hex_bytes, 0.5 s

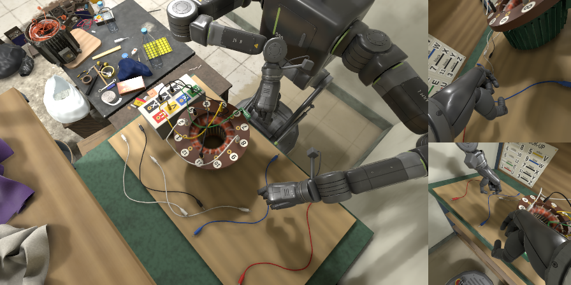R 191 679 362, 30 94 -16, -47 0 -89, 14, tips 17 26 107, 17 68 107, 6 43 74, -10 40 66, -21 39 60. L 181 752 106, 0 100 0, 100 0 4, 14, tips 17 -27 106, 17 -68 108, 6 -43 74, -10 -40 66, -21 -39 60. Base. Camera 832, -2 93 37, 100 2 0

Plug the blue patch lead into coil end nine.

800800800800800800D898008008008008008008008008008008008008008008009357FF9A57FE80481CE5F7FF7E47FF80181C8008008008008017F37FF800800800800800800
